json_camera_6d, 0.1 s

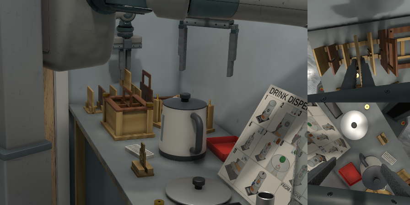R 144 -93 1407, -3 96 27, -90 -15 41, 128. L -118 -105 2057, -3 96 28, 94 -7 32, 11. Base. Camera 597, 3 -96 -27
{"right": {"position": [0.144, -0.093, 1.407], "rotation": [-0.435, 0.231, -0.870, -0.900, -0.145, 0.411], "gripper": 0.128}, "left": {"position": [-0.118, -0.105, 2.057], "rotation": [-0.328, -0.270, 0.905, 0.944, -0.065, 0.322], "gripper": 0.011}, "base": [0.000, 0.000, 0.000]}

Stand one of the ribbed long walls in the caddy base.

{"right": {"position": [0.144, -0.093, 1.407], "rotation": [-0.435, 0.232, -0.870, -0.900, -0.146, 0.411], "gripper": 0.128}, "left": {"position": [-0.098, -0.133, 2.034], "rotation": [-0.360, -0.267, 0.894, 0.932, -0.074, 0.354], "gripper": 0.000}, "base": [0.000, 0.000, 0.000]}
